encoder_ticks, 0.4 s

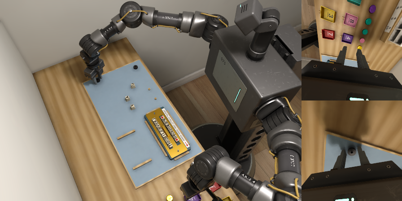R joints 97 34 -125 59 -66 20 -12, 625 -436 845, 0 0 -100, -77 -63 0, 36. L joints 128 49 -122 128 -74 18 83, 420 330 998, 0 0 -100, 99 13 0, 31. Torso joints 695. Base. Camera 655 539 2061, -18 -51 -84, -94 34 -1
3154,2439,631,2720,1293,2278,1909,36,3504,2602,663,3509,1211,2249,2993,31,695,0,0,2048

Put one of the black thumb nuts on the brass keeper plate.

3153,2438,630,2718,1293,2279,1909,0,3504,2602,663,3509,1211,2250,2993,31,695,0,0,2048
